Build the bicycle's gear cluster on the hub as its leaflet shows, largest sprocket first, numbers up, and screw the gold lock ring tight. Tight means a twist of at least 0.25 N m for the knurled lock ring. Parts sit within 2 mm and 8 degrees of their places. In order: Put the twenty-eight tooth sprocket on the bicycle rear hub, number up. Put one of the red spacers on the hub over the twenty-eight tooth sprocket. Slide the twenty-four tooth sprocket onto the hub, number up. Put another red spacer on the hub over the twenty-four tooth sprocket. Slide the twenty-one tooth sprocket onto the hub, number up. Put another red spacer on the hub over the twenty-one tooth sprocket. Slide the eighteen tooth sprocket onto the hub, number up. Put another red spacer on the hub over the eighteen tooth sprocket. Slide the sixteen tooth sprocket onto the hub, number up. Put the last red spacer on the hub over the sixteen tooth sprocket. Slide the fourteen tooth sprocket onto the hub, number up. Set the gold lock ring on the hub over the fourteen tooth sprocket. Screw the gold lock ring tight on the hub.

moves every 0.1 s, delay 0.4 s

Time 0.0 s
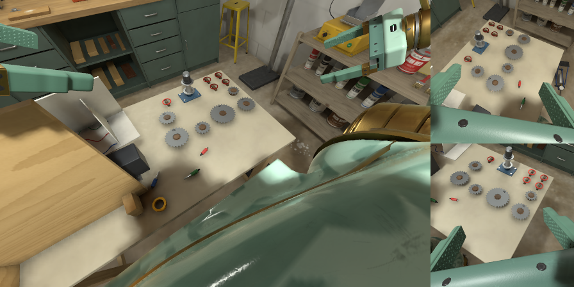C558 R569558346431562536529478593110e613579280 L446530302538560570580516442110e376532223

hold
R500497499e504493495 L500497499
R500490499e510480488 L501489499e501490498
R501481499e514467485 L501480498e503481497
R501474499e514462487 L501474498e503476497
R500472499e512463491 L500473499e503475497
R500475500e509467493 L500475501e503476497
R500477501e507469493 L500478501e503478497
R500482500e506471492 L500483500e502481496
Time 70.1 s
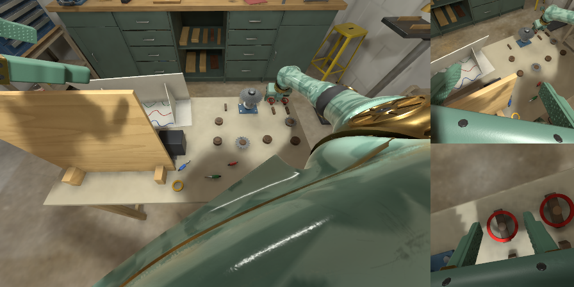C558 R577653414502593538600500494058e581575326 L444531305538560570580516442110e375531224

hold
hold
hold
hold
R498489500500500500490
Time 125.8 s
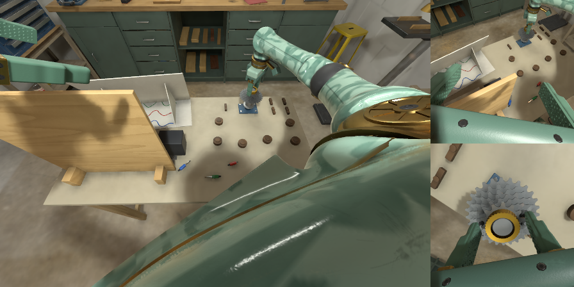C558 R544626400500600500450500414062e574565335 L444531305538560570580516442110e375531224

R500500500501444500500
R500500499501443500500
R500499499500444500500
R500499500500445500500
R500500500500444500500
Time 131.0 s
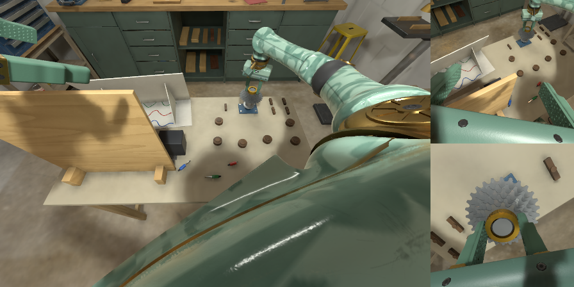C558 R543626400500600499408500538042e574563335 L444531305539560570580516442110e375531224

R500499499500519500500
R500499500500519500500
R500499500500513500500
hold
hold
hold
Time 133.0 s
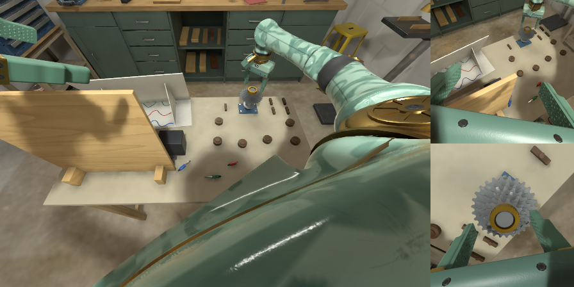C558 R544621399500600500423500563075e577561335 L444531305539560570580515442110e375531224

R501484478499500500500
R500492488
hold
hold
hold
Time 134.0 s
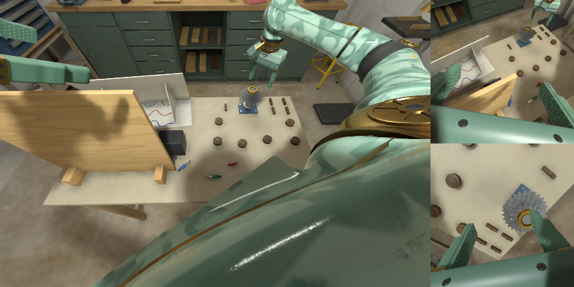C558 R544601382500600500423500563075e593550329 L444531305539560570580515442110e375531224

hold
hold
hold
hold
hold
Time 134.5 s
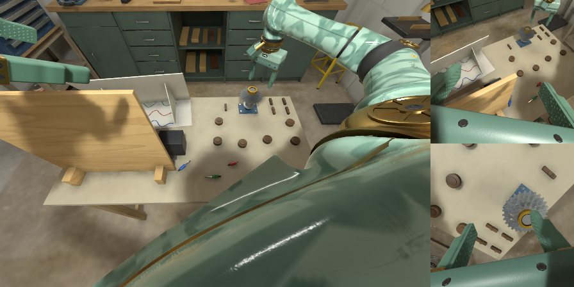C558 R544601382500600499423500563075e593550329 L444531305538560570580516442110e375531224

done
